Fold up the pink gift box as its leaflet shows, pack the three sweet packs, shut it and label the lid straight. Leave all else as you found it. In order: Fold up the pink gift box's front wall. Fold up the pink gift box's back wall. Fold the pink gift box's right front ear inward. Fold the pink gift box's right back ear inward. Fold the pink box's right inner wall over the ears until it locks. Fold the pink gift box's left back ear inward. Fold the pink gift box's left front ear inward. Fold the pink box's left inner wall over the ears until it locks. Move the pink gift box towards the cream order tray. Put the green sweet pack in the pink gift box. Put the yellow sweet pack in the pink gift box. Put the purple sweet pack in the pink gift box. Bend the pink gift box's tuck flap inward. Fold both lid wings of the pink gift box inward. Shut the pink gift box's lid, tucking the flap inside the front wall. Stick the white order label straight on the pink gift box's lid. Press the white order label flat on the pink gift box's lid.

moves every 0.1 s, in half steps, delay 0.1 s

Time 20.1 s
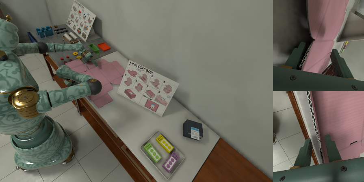C550 R424734445529592526568461562042e465665389 L445734507572551453542414472055e343694499

hold
R500498498
R502500500498500502500
R509512506484500515500
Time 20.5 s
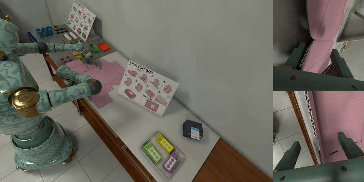C550 R424734445529592526568461562080e465665389 L444734507572551453542414472055e343694499

R517524514470500532500
R520530519464500541500e503534488
R520530521467500538500
R510530512478500524500
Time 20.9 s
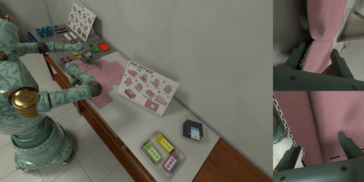C550 R428739448507600506573490568080e465671388 L444734507572551453543414472055e342695499

R503528505
R498522498500500502500
hold
hold
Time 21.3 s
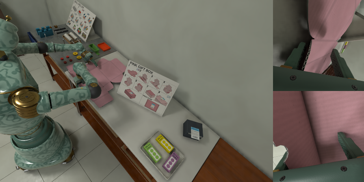C550 R429742450501600501574499568080e465673388 L444734507572551453542414472056e342695499

hold
L506486489516514485500
L511478480530528468500
L504472474538536455500
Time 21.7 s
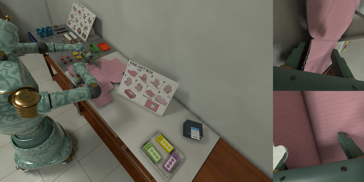C550 R429742450501600501574498567080e465673388 L445733506572550452535414462056e342696498

L494472472541542452500
L478474469546546447500
L469478465549550443484
L464488468552552442500
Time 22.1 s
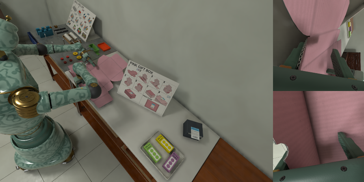C550 R430742450502600502574497567080e465673388 L442729502574541446491428432057e338701497

L467496474550552441474
L472500478547550445500
L475504482546546449489e508506493
L481504486541540454500
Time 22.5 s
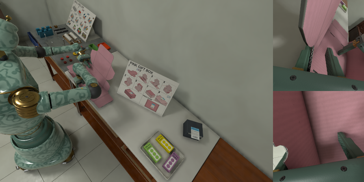C550 R429743449501600501574498567080e465673388 L435728498568535436444469423021e337704495

L484506488536536459500
L490506492522524474500
L495504497510510492489
L502502500
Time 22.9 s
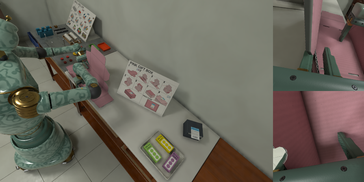C550 R429743449501600501574499568080e465674388 L433729497563533430426500433011e339704494

L505502503502502500495
L507502506502500500495
L507502504504500499500
hold
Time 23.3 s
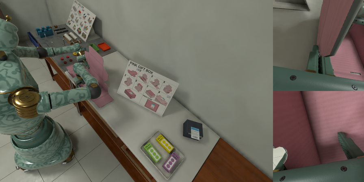C550 R429743449500600501574499568080e465674388 L434729497563534430426501433004e341703494

hold
L500502500502500500490
hold
hold
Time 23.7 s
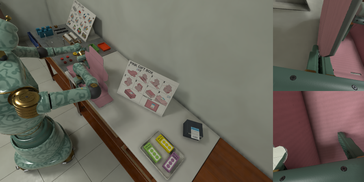C550 R429743449501600501574499568080e465674388 L434729497563534430425501433003e342703494

R520482474512504513500
R544458448529506529496
R560450423544506542500
R560462404553502548490
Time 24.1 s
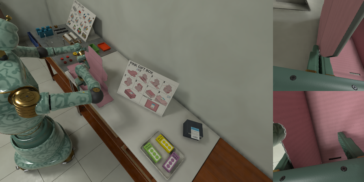C550 R435738443488598515576500566076e474676364 L434729498563534430425501433003e342703494

R559476388557500549500 L500502500
R555486379553500546490
R535492385543502536500
R507496399529502525493
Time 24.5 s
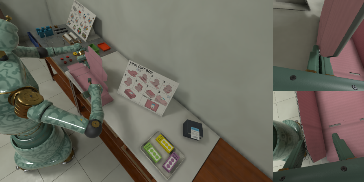C550 R447733419458577548576500565057e470678318 L434729498563534430425501433003e342703494

R477498427516500512500
R456498456507500506500
R450500504507498506500
R458500544508498510503
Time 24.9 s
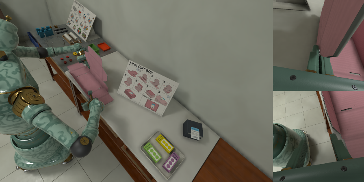C550 R442733407453567557576499565050e465675307 L434729498563534430425502433003e342703494

R494500566507500508500
R530500568503500503507
R539500568e520522560
R525502565502500502510e517520561
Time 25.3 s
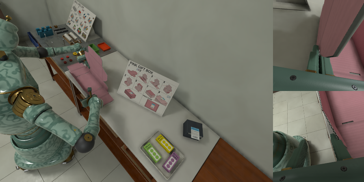C550 R443733419449563559576500565050e469681318 L434729498563534430426502433003e342703494

R506500569503500503500
R490500563503500503487
R483500560
R480500555502500500469
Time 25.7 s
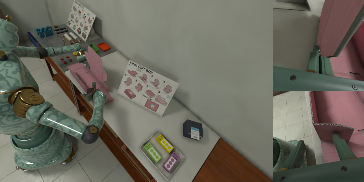C550 R444733432448561560576500565058e471685328 L434729498563534430426502433003e342703494

R473500539
R468498526500500500472
R473498511
R481498504
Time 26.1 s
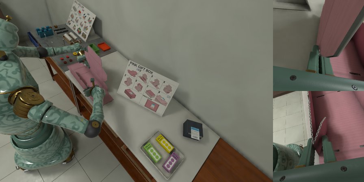C550 R438733440447561560576501566006e471688336 L434729499564534431426503433003e341703494

R485498503502500498500
hold
hold
R497498503502498500528
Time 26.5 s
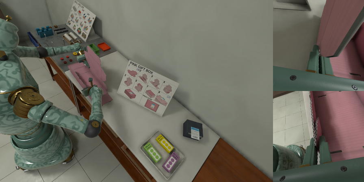C550 R437733440449561561577501564006e471688335 L433729499563534430426503433003e341703494

R503498503
R512500501502496498540
R525500489500498498521
R536498477500500500511
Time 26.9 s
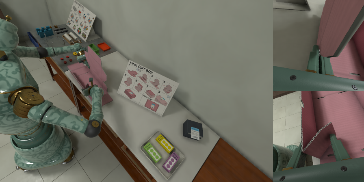C550 R438733440448560561576500565056e471688335 L434729498563534430425502433003e342703494

R546498457498500500500
R557500445497500497490
R580500452495500495500
R601500469493500494491e506476491
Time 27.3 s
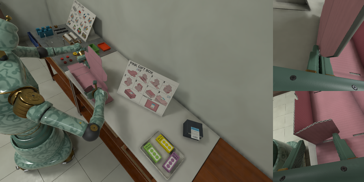C550 R449733431449562560576500565052e471684327 L434729498563534430425502433003e342703494

R607500497493498494500
R606500521493500494492
R599500544495502495500
R598500560497504495495
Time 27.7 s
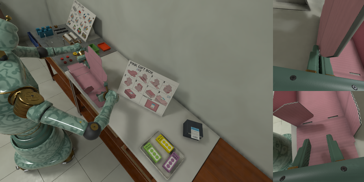C550 R471733432451566557576500565034e473683336 L434729498563534430425502433003e342703494

R591500571498508498500
R583498571500512500500
R551500548500510500500
R518500520500506498500
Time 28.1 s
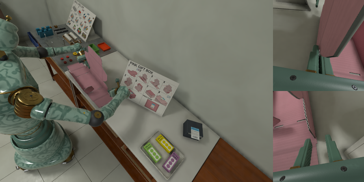C550 R489733445454567559579501561029e473684355 L434729498563534430425501433003e342703494

hold
R500500500
R495502503
R477502520505500503500e499502504
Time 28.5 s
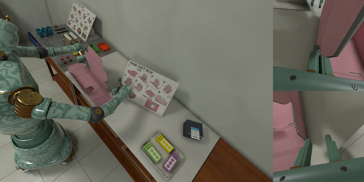C550 R490733446456567560580500560029e473684355 L434729498563534430425502433003e342703494

R458502532509502506511
R449502518509506506500
R448500493507514506513
R447500489507524506500
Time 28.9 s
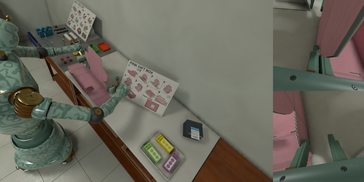C550 R482734450455562564582499557052e473687350 L434729498563534430425502434003e342703494

R449500501509532506510
R451500516513540507500
R456500525517544508493
R462498533517534506500
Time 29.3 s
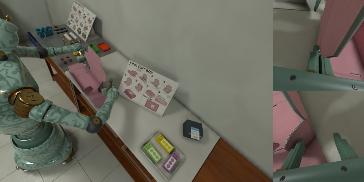C550 R473734450468557576592500539063e472688340 L434729498563534430425502434003e342703494

R472496537515518505481
R479498539510506502500
R486500536504502501479e501502531
R491498531e504496529
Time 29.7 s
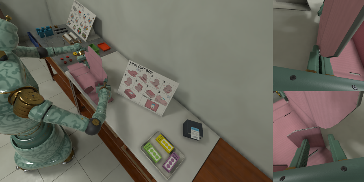C550 R467734458479547586597500524027e471690342 L434729498563534430426502433003e342703494

R491498525e503498525
R493498515
R496500507
hold
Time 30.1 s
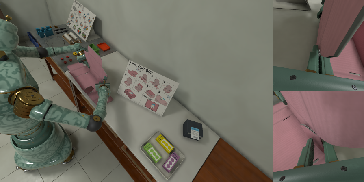C550 R466734462480547586597500523020e471690345 L434729498563534430426501433003e341703494

R498500500500500500523
R500500490
R505500477500500500518
R515500460496500499500
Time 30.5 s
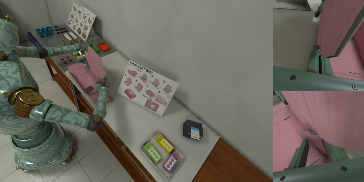C550 R466734461480547586597500523056e471690343 L434729498563534430426502433003e342703494

R520500447492496498500
R521500439485478495500
R516500436483460494500
R507498457489468496500
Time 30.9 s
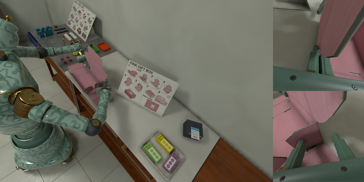C550 R469734450473554579594499533058e472687337 L434729498563534430425502433003e342703494

R501498484496486499500
hold
hold
hold
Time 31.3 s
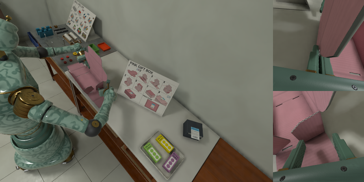C550 R470734446465557574591500542058e472687337 L434729498563534430425502433003e342703494

hold
R500480433486470491506 L498496500498500498500
R506460370475444484497 L498492502497500495500
R532454364477456485500e508436446 L495484503493500492500
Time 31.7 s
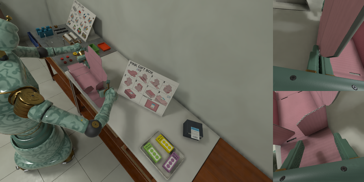C550 R471730433456566561581499558055e473682332 L434729498563532430425501433003e341703494

R553464395484482488500e502450453 L495478505490500490500
R560478421490496492500e498466463 L494478507488500489500
R555488434491498494500 L494476507488500489500
R533496460 L492470510485500486500
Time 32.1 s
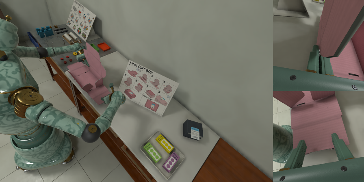C550 R482725415457574552576499565055e473674323 L433724499565523428426501433003e342703494

R506504489 L489470512483500484500e508508493
R476500526 Le508510490
R456490550 L500500498500500500500
R448474558503500503500 L506520489512500509500e504508491
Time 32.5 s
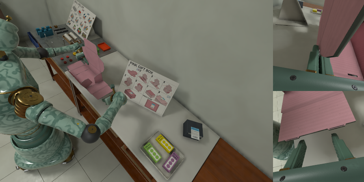C550 R479725418457574551576500565056e473674325 L431721501566516427426501433003e342704493

R449468556507506508500 L512534482519500514500
R462486553494540507500 L515536479517500514500
R476504546480574506500 L512532484516500512500
R479510539479590510500 L504518489509500506500
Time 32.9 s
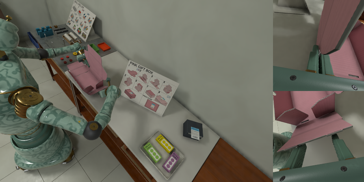C550 R471722429468575557590506543055e474673327 L434728498564531430425501433003e343705491

R481508533488590516507 L501510496505500503500
R481508529500588529500
R482506527510588537508
R483506521522584542500
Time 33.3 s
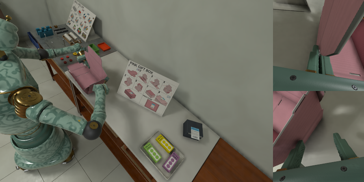C550 R467723435493573568595525482070e474673327 L434729498563532430425502433003e343705491

R482502519534578542500
R480500516543572540509
R475498513553566540500
R471494510560562535508
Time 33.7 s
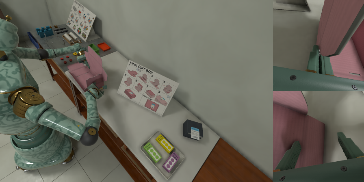C550 R463724439514552585563561452078e468688321 L434729498563533430425501433003e343705491

R463492508562558528500
R462490506563560522500
R459492501562564516509e329660516
R453496502558574508500e292648551
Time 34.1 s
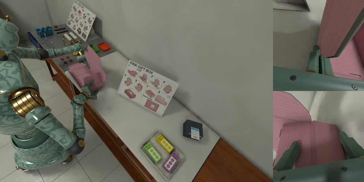C550 R455723440545518588532588466095e442719320 L434729498563533429425501434003e344705491

R452498506548578504500e281618584
R485498523528554502500e345568583 L500500502502504498500
R526500538510522500500e430528567 L502500502502508500500
R548502543 L504502499502516500500
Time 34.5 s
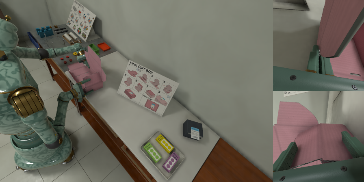C550 R452722444574501567519596478095e411735335 L434729499561534429424502435003e345703492

R541504536 L501502494502520500500
R524502524 L500500492502516500500
hold
R501502506 L500500492
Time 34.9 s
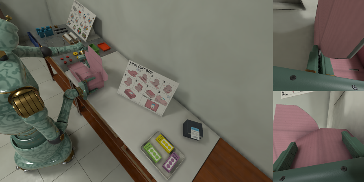C550 R457722448574501567519596478095e412735340 L434729499556534424419502441004e351699492

hold
hold
R496508511489490496497
R492512517478482489494
R488516518466474487500
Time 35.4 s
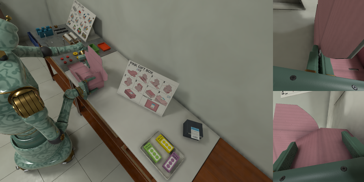C550 R457723448572502570523594474090e416734339 L434729499556534424419502441004e351699492

R484516519460470485493e572478489
R482516517457472482500e572476497
R483514515455478480487e564478508
R485516513449480479500
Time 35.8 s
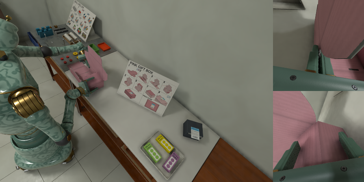C550 R455725450561515578539579454075e428730337 L434729499556534424419502441004e351698492

R487516512445478478482
R492522507437478478500 L503500486502504500500
R492522507432478481490e543480548
R496526501426482482490e529486564 L503502484502500500500
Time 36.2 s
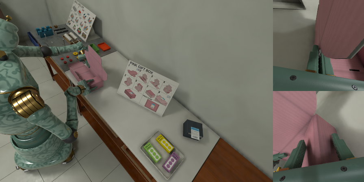C550 R453729451556537574556548433051e437727343 L433729500556534425420501441003e351699492

R496530499421486485490e505496579 L503502484502498498500
R497532497422488502490e482504594 L501502488500496500500
R496534499426490521500e464506601 L503502488500494500500
R498530502439492538497e455502603 L504502491500492500500
